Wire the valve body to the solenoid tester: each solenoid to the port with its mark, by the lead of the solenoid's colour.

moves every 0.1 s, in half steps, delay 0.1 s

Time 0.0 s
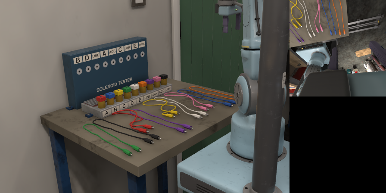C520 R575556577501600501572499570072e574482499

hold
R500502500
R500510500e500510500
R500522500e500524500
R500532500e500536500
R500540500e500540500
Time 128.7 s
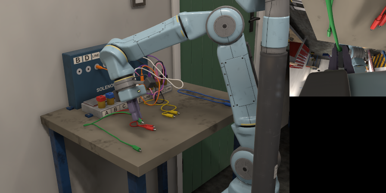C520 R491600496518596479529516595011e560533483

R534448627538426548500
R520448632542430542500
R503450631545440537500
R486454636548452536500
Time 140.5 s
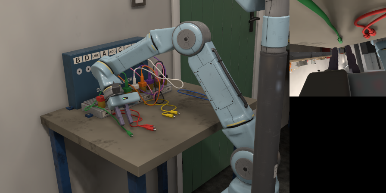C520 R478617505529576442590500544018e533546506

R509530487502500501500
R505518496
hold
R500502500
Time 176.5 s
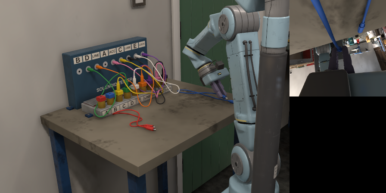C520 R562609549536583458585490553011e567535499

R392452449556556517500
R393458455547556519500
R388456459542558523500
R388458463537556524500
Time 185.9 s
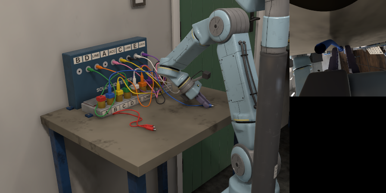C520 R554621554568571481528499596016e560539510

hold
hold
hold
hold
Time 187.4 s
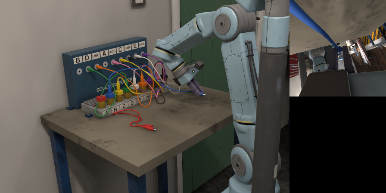C520 R541604549554583486560474576011e562535497

R422448473559566519500
R421450478556566520500
R420450479550566523500
R414452482545570527500
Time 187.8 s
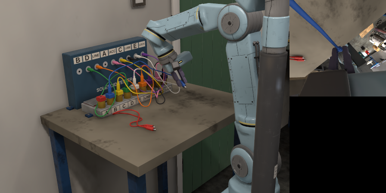C520 R524593545537593501590464524011e563533489

R411454487537572531500
R409454489532574535500
R414456492529570536500
R416458493527568536500
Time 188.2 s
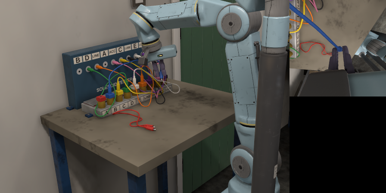C520 R505583542517598512594488467011e561533488

R417462496525568538500
R419466500522566536500
R418466502518566538500
R419472507513566542500
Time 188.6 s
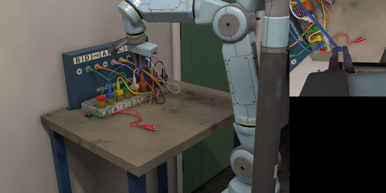C520 R486575542499597525565520426011e557534489

R420478510508566546500
R418484516503568550500
R418486521500570555500e473506501
R420492524498570558500e469506489
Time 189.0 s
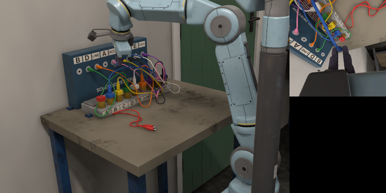C520 R469570545479591535510537408011e552536491

R420498527497568560500e466506483
R431504529495560556500e468506484
R456506524494540539500e479504489
R479508517495524523500e488502492
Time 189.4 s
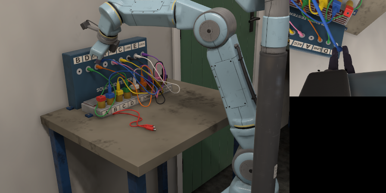C520 R455570550462581544459528413011e545537488

R489510514497516515500e493502496
R487512513497514515500e493502496
R488508511496512514500e493502496
R488508511496512514500e491502496
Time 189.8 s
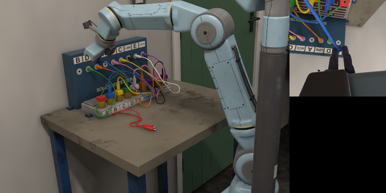C520 R452572553457578546447520418011e543537487

R488508511496512514500e490504493
R487510513496514514500e482504484
R484514514496514517500e471508474
R474526521494516520500e456514469
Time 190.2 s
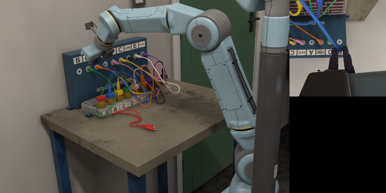C520 R449574556453574548437511423011e539539484

R468536532493520522500e444522473
R467542536496516517500e440524483
R471542534499508509500e447526494
R476530525e458522502
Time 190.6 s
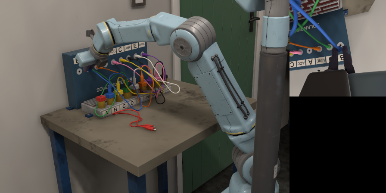C520 R443582563450570551428500430011e527544480

R484516518e472516503
R492504509e483510501
R497502505e489506498
hold
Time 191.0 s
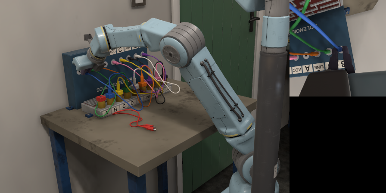C520 R440585565450570551428500430011e522546481

hold
hold
R491500506
R484500514e478514508
R486500515e478516505
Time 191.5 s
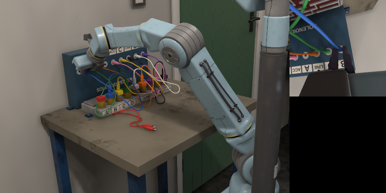C520 R439584566450570551429500430011e520548481

R491498511e484512502
R491500511e485510505
R488500511
R487500513
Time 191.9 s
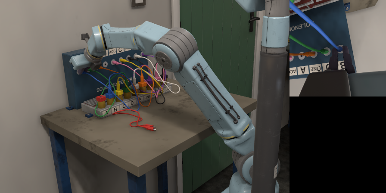C520 R437584569450570551428500430011e517550482

R484500514
R484500514
R487500513
R489500510
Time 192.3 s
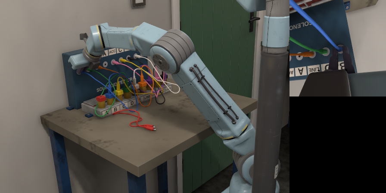C520 R436584569451571550429500430011e516551484

R494500506
R496500502
R500500500
hold
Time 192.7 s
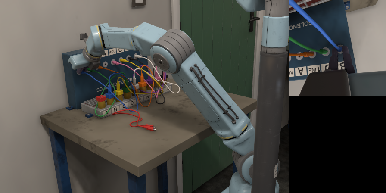C520 R436585569450570551428500430011e516550483

hold
R500498500500500500510
hold
hold
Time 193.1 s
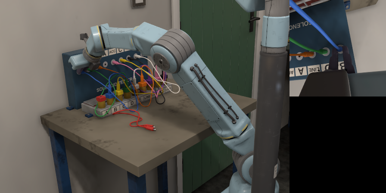C520 R436584570450570551428500430021e516550483

hold
hold
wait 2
R502496497
R512486489
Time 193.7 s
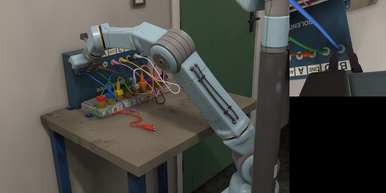C520 R437584569450570551428500430022e517550483

R525472480501496498500
R537462469503486488500
R543462459504474476500
R543474456504458460500
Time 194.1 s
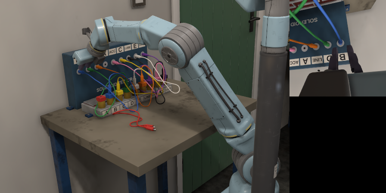C520 R443577563451573547436507423022e524545480

R542488458508442443500
R540498460510432437500
R539502458506426435500
R539506461501424439500
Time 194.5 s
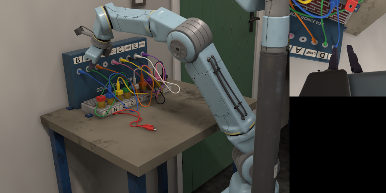C520 R452576553469589533488530405022e528543483

R537512462497424446500
R537516462491420451500
R536518463485420452500
R537522465482420458500
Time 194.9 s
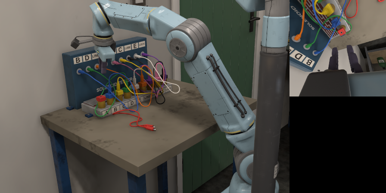C520 R460578545491598515551518416022e527544487

R537524462478420460500
R537526462472420465500
R534530462466420471500
R537532465461422475500
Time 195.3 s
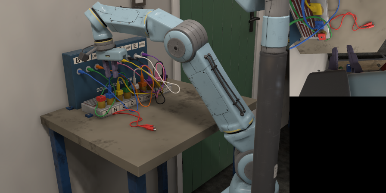C520 R468584537513599497591487460022e526545491

R536534463460422477500
R536536463455422481500
R537540462450424485500
R538546460443424489500
